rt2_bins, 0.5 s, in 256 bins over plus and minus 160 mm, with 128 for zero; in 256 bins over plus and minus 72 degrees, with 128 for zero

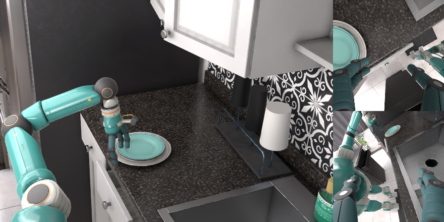R 467 -86 230, -22 82 -53, 91 -2 -42, 126, tips 0 -75 146, 12 74 147, -12 74 147. L 342 532 129, 15 -10 -98, -49 -87 1, 84, tips 0 51 146, 12 -49 147, -12 -49 147. Camera 43 -838 1088, 28 82 -49, 95 -30 4

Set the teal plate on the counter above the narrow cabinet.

0 128 128 128 128 128 128 0 128 128 128 128 128 128 128 128 128 167 180 92 137 138 130 115 128 123 128 128 134 128 128 134 128
